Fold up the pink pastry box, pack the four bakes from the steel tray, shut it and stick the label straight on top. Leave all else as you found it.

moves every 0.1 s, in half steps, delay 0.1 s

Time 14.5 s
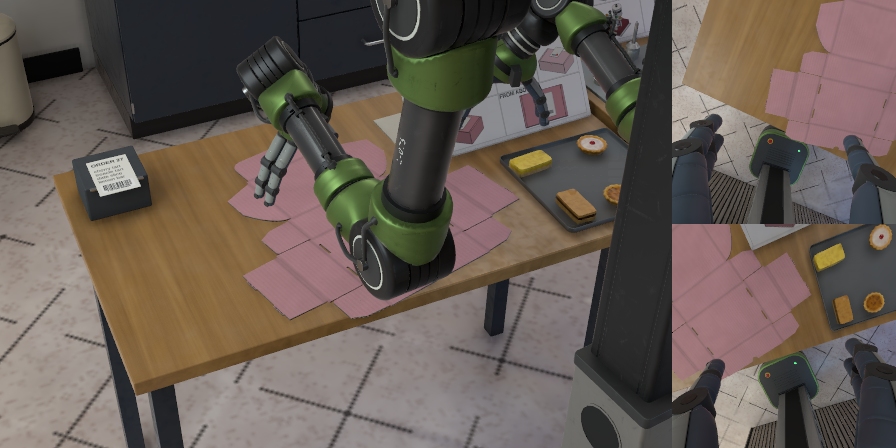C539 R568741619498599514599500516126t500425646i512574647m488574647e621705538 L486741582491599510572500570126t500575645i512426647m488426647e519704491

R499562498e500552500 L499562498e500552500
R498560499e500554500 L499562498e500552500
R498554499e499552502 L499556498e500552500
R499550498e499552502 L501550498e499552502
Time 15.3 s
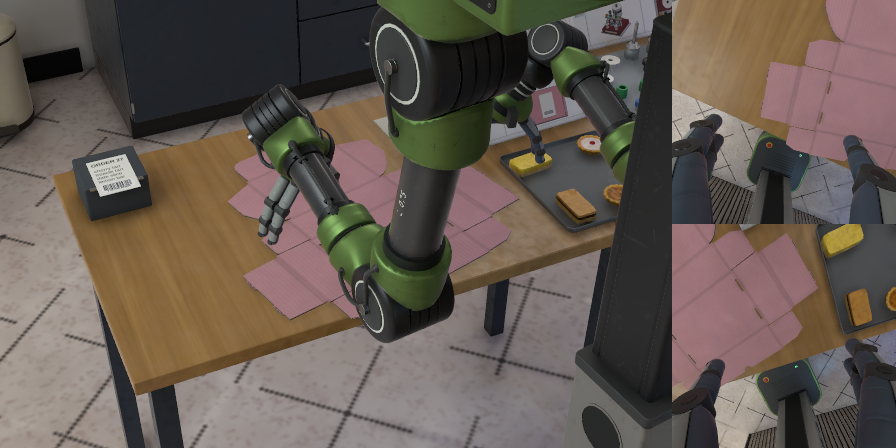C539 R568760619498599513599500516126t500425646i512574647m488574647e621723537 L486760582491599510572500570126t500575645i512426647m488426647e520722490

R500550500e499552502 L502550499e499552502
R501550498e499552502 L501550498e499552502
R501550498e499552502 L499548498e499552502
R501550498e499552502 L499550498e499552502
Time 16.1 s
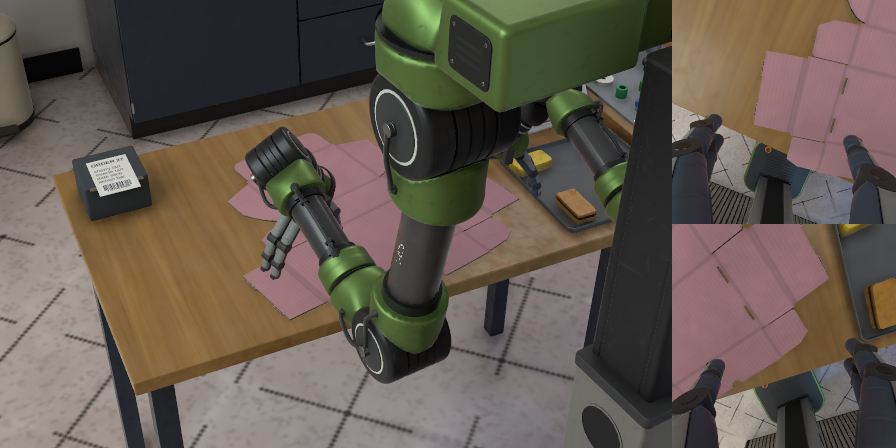C539 R568778619498599513599500516126t500425646i512574647m488574647e621741537 L486777582491599510572500570126t500575645i512426647m488426647e520740491

hold
hold
hold
hold
hold
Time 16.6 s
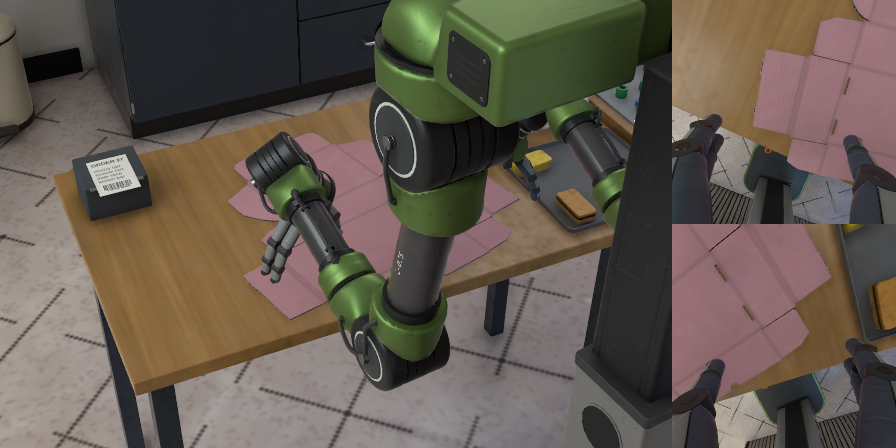C539 R568779619498599514599500516126t500425646i512574647m488574647e621744538 L486779582491599510572500570126t500575645i512426647m488426647e519743491

R517504510501502496500 L482504509500500506500
R535506519503504489500 L462508519498500515500
R554510530505506482500 L440512531498500523500
R562512537504508478500 L429514536498500530500
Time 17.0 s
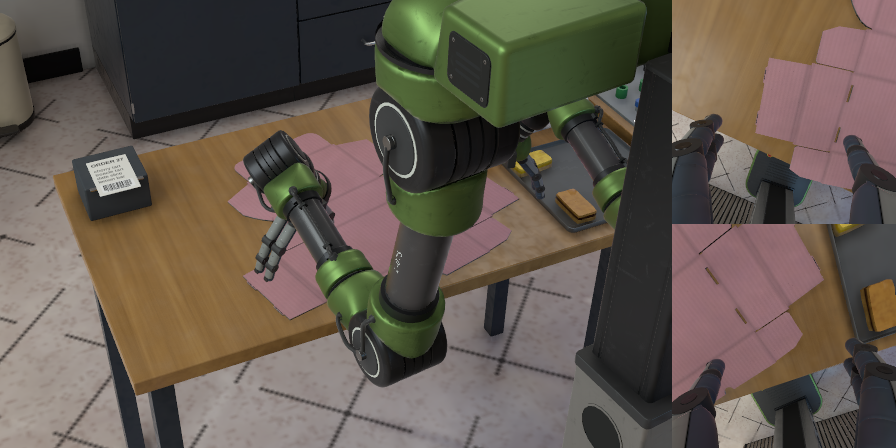C539 R571780621502599514599496515126t500425646i512574647m488574647e621744538 L482780584486599509572504570126t500575645i512426647m488426647e519743492

R570514543506510476500 L422514541498500532500
R573514544506510476500 L418516542497498534500
R572516542506508476500 L420516541499498534500
R567516539506508478500 L423518538498500532500
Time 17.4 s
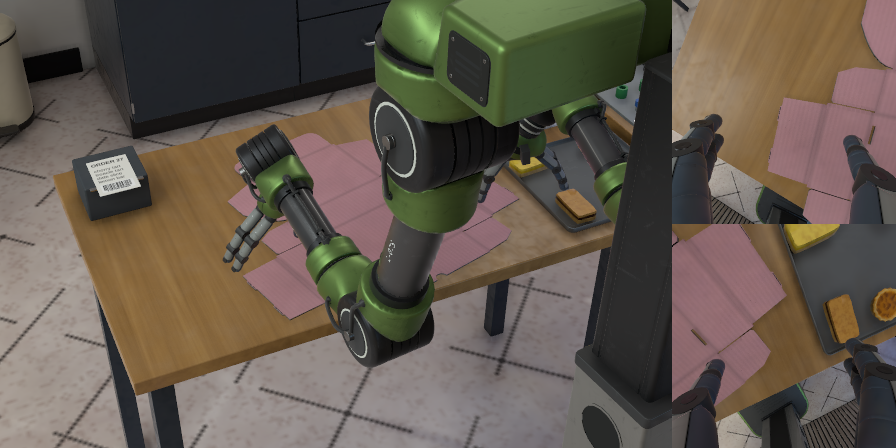C539 R584782629516597517598482509126t500425646i512574647m488574647e620744541 L468783591468595507569518570126t500575645i512426647m488426647e515741499

R559518533505508480500 L434518533499500527500
R547518526505506482500 L447520525498500523500
R532522516 L465522516
R519524507502502493500 L481526507500500508500
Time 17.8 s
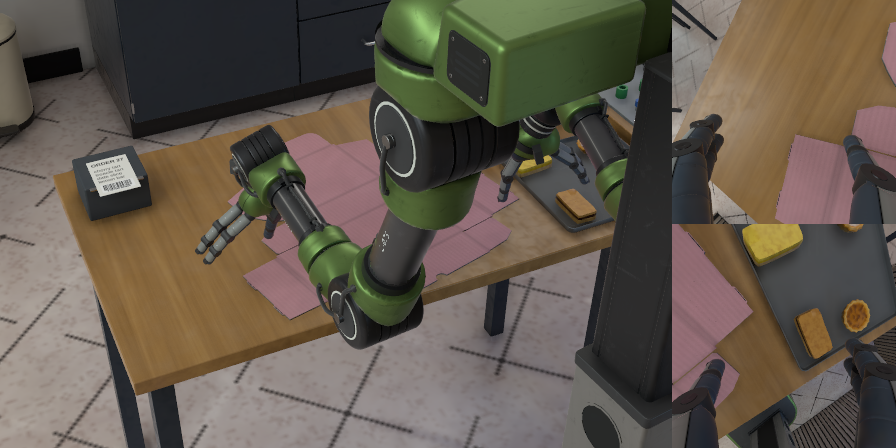C539 R593786635528594518596471505126t500425646i512574647m488574647e620744544 L457786597454589506566529570126t500575645i512426647m488426647e512739505

R509530502 L492528502501500504500
R502532499 L498532501
R499534498 L501534498
R499532498 L501532498
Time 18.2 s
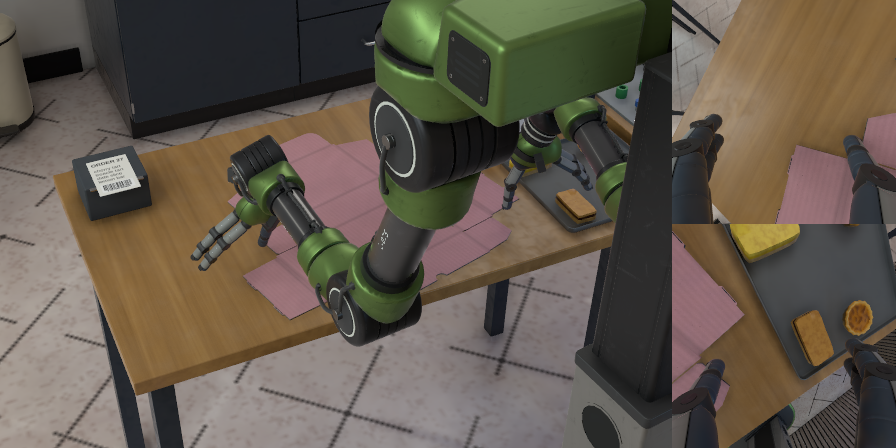C539 R595791636530594519595469504126t500425646i512574647m488574647e620744544 L455791598452587506565531570126t500575645i512426647m488426647e511738506

R501530498 L501530498
R501524498 L501524498
R501516498 L501516498
L501508498
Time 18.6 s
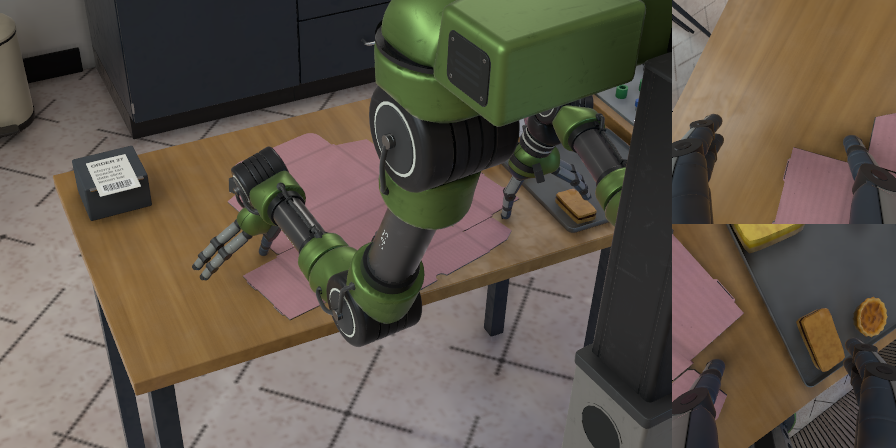C539 R595796636530594519595469504126t500425646i512574647m488574647e620744543 L455796598452587507565531570126t500575646i512426647m488426647e511738506

hold
hold
R492504502501498498500 L506506500
R487502504 L513504501496502501500
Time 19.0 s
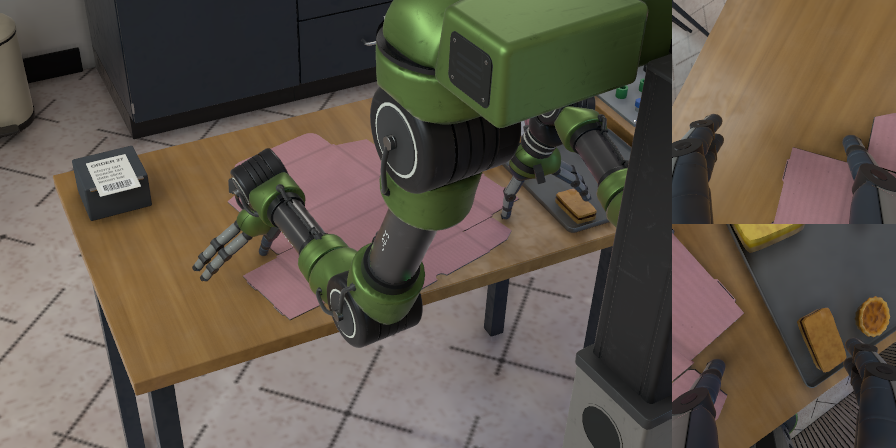C539 R595796636528594519595470504126t500426646i512574647m488574647e620744543 L455796598452588507565529570126t500575646i512426647m488426647e511738506

R480500503503496497500 L518502499
R480498502501496498500t500498499 L520500497496504501500t500502499
R481498493501494498500 L516500489496502499500t500503499
R484500486499494498500t500498499 L507500481496500499500
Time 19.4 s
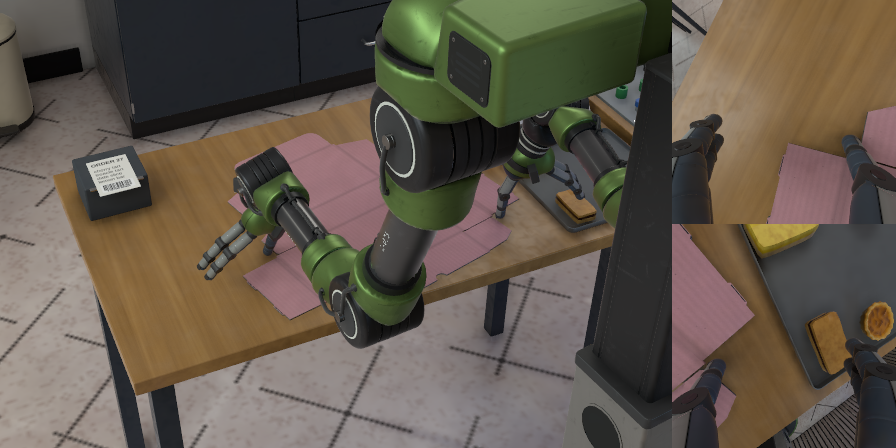C539 R592796636528594521595470506126t500426646i512574647m488574647e620744544 L457796598452588507566530569126t500574646i512426647m488426647e512739505

R484500473498494499500 L498500469495496497500
R483500467496494499500 L491500459495494497500
R479500469496494499500 L487500446495492495500
R472500475498494499500 L487500431492490494500t500499500
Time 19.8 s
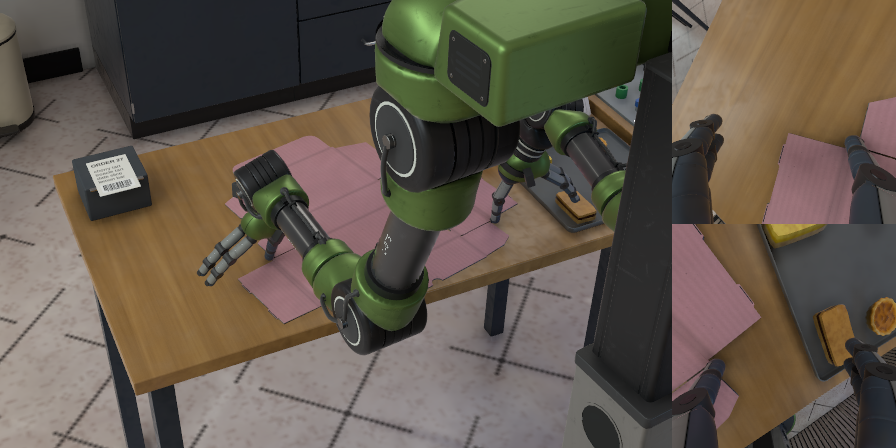C539 R589796633528594520595470509126t500425646i512574647m488574647e620744542 L457796593454589505565530570126t500577645i512426647m488426647e513740503

R468500484499492498500t500498499 L489500418490488493500
R465500493502492499500t500497499 L495500408489486491500t500499500
R462500504504490499500 L502500402489486489500
R459500516506492500500 L507500400488486487500
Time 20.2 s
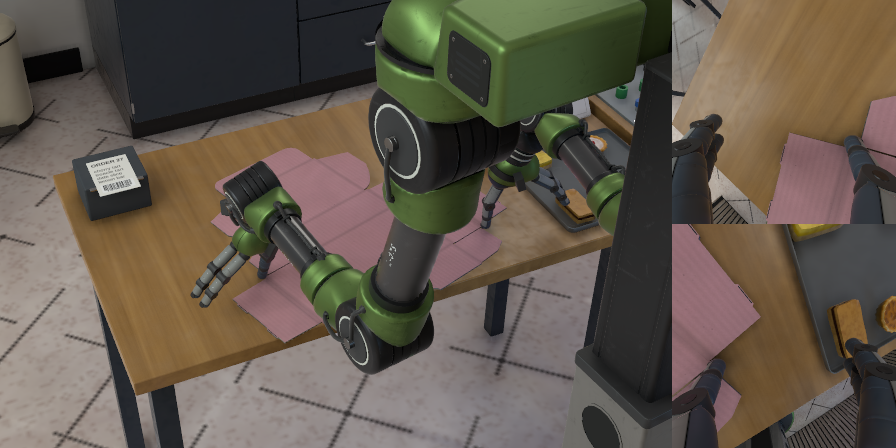C539 R584796630527594522594469513126t500426646i512574647m488574647e619744541 L455796580458591497561530573126t500576645i512426647m488426647e514742497

R454500529509492502500t500497499 L516500402488488487500
R454500542511492501500 L524500408488490487500
R451500553513492503500 L537500417489494489500
R448500560515492502500 L545500425489496489500
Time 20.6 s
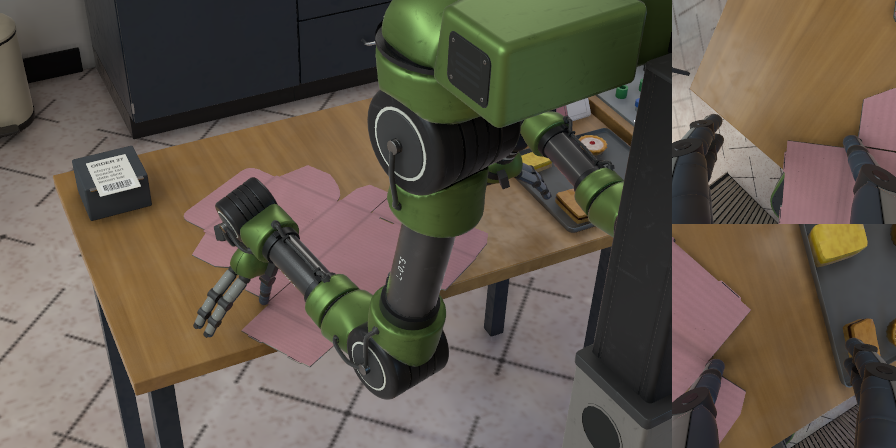C539 R576796636526593527594469517126t500424645i512574647m488574647e617743545 L458796563466593489558530575126t500575645i512426647m488426647e518744488

R444502566518492503500 L555498430491498490500
R437502565519492503500 L561498435492502492500t500501500
R430502563519490503500 L569498441492506492500
R423502559519488503500 L572500446492508492500
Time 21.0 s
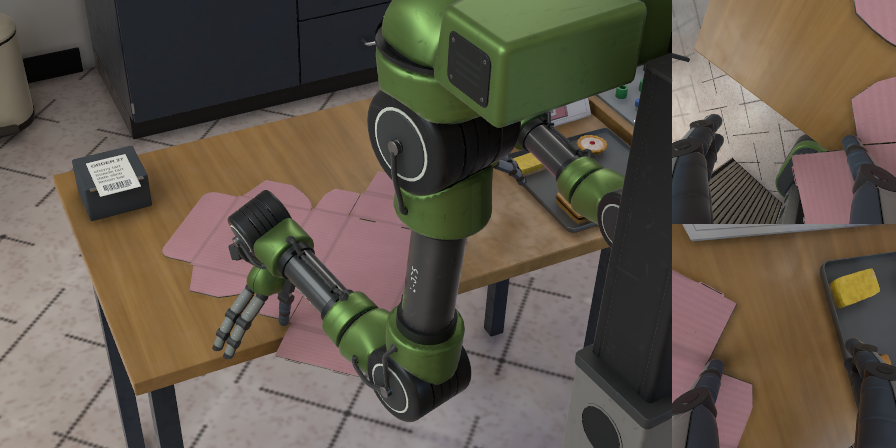C539 R566796647522590537594469518126t500424645i512574647m488574647e612741552 L468796551471594484560531574126t500574646i512426647m488426647e525745480

R418502554518488503500 L576504454494510493500
R414502547518486503500t500499499 L578508459494514493500t500502499
R411502539518486503500 L580508467495516495500
R410502534517486501500 L580504475495520495500
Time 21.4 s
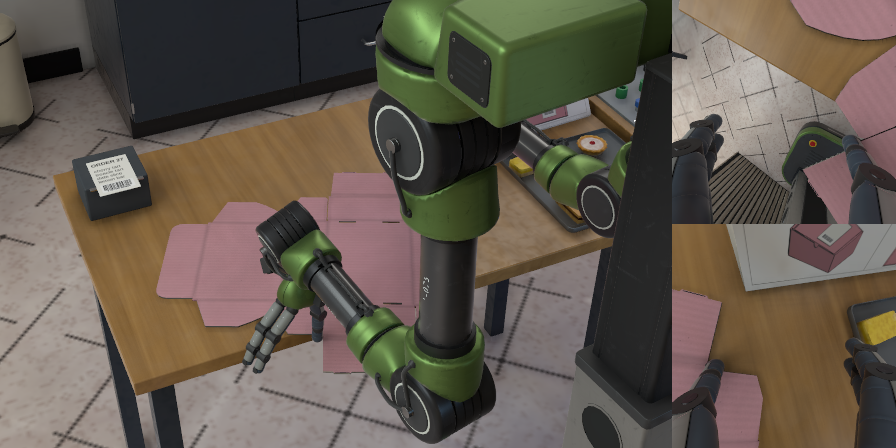C539 R552796657517586548593470522126t500425645i512574647m488574647e605738560 L481796543474595482566531569126t500574646i512426647m488426647e531745471

R410502527515486502500 L581502486495522495500t500502499
R412502520513486503500 L579500494496524495500
R414502512511486503500 L577500501497524497500
R419502506511486503500 L574500506499524498500
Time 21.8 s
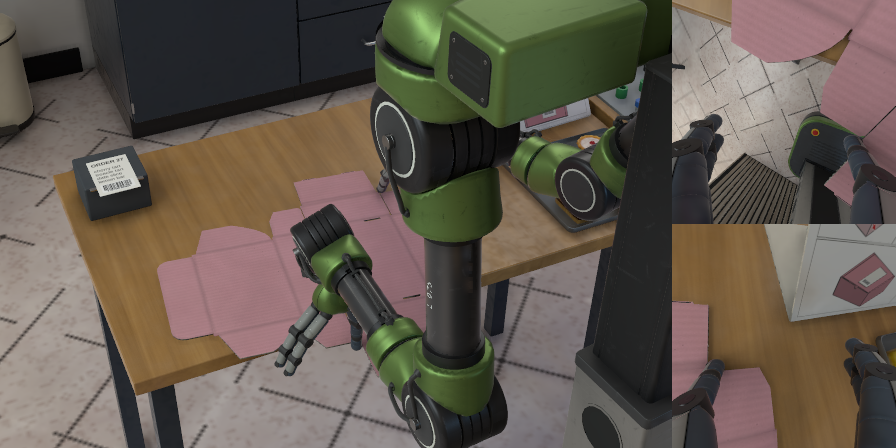C539 R536796662511582556591469527126t500425645i512574647m488574647e598734566 L495797541474595483575531559126t500576645i512426647m488426647e534744464

R423502501509488502500 L570498512499524498500t500500501
R431502497509488502500 L563498516499524498500t500499500
R438502494504490501500t500498500 L557498517499522498500
R446502492502492499500 L551500519502518499500
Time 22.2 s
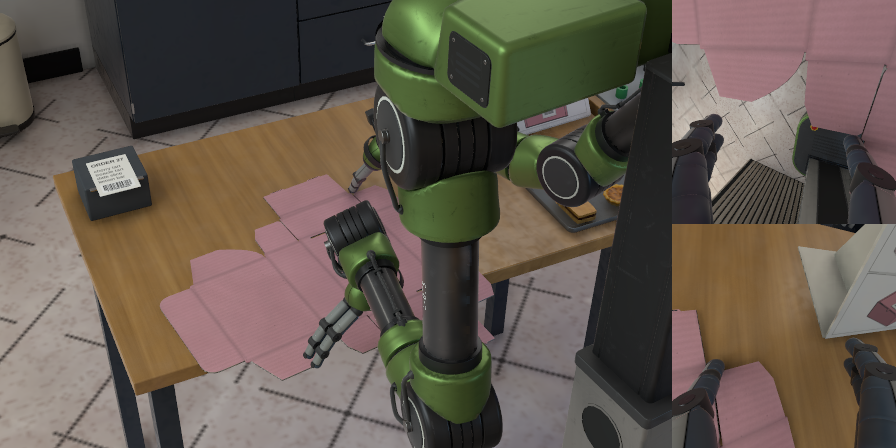C539 R523796662506579561590469532126t500425645i512574647m488574647e591730569 L506797543472595486582531547126t500575646i512426647m488426647e533743460

R454502492500494500500 L542500517502514499500
R464502489 L533500514502512499500
R477502492t500498499 L521500509
R490502494501498498500
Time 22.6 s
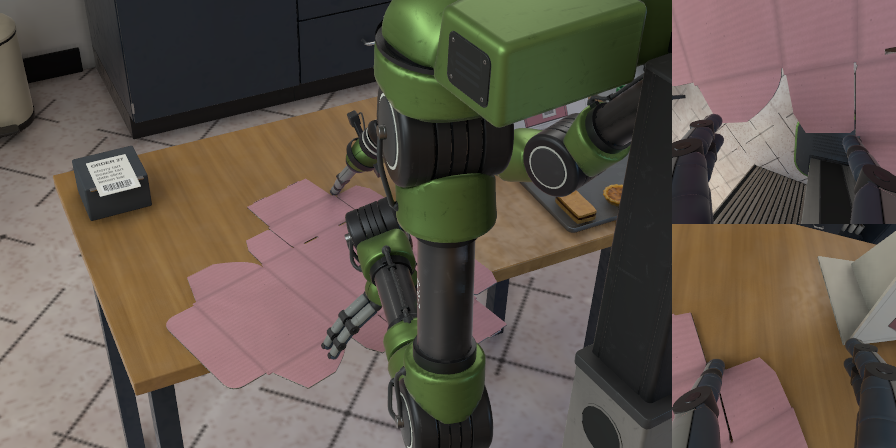C539 R515796661503579561589470534126t500425646i512574647m488574647e586726571 L513797546471595489586531540126t500575645i512426647m488426647e531743460

hold
hold
Rt500498498 Lt500501500
hold
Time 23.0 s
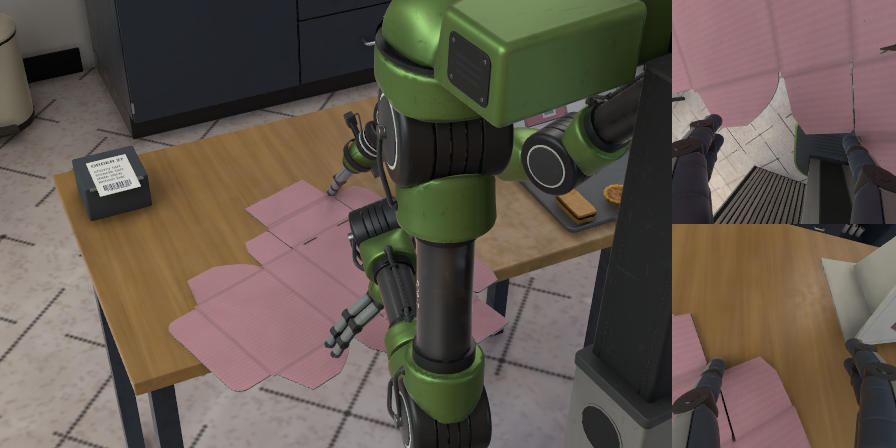C539 R514796661503579561589470535126t500425646i512574647m488574647e585726571 L514797547471595490587531539126t500574645i512426647m488426647e530744461

hold
hold
L501500502
hold
hold
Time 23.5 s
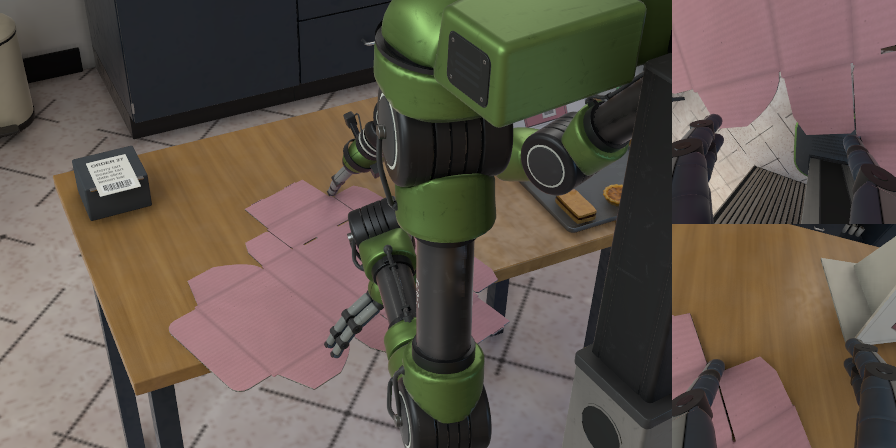C539 R514796661503579562589470535126t500425645i512574647m488574647e585726571 L514797547471595490587531539126t500575645i512426647m488426647e530744461

Rt500497500
hold
hold
R503496510t500498499 L501492487
